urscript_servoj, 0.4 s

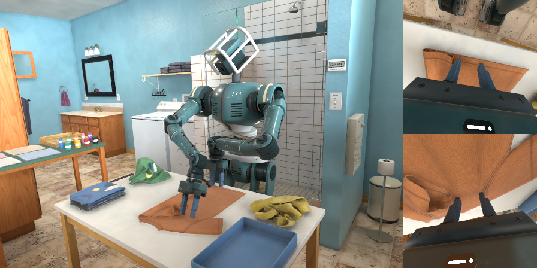R joints 75 -8 -109 58 55 -56 83, 564 98 868, 49 8 -87, -3 100 8, 42. L joints 61 18 -101 119 56 -87 105, 251 15 866, 0 0 -100, 0 100 0, 38. Torso joints 476. Base. Camera 1278 776 1382, -76 -62 -20, -63 78 -5
servoj([1.3011, -0.1314, -1.9010, 1.0042, 0.9513, -0.9734, 1.4515]) # right
rq_move(158) # right
servoj([1.0600, 0.3198, -1.7645, 2.0815, 0.9758, -1.5235, 1.8252]) # left
rq_move(166) # left
set_torso([0.476])
set_base([0.000, 0.000, 0.0000])

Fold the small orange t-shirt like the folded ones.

servoj([1.3002, -0.1248, -1.9016, 1.0148, 0.9350, -0.9609, 1.4656]) # right
servoj([1.0629, 0.3357, -1.7637, 2.0937, 0.9766, -1.5225, 1.8205]) # left
